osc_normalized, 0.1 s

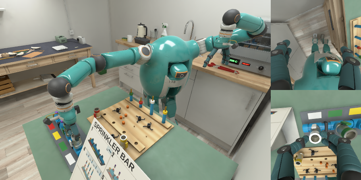R 413 -694 136, 1 1 -100, -94 -34 -1, 29, tips 0 -26 146, 12 17 146, -12 23 147. L 325 97 330, 0 0 -100, 0 -100 0, 126, tips 0 75 145, 12 -74 147, -12 -74 147. Base. Camera 899 -597 635, -79 29 -53, 34 94 2

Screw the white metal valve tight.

[0.000, 0.000, 0.000, -0.003, -0.001, -0.005, 0.25, 0.000, 0.000, 0.000, 0.000, 0.009, 0.000, 0.000, 0.000, 0.000, 0.000, 0.000, 0.000, 0.000, 0.000, 0.000, -1.00, 0.000, 0.000, 0.000, 0.000, 0.000, 0.000, 0.000, 0.000, 0.000, 0.000, 0.000, 0.000]
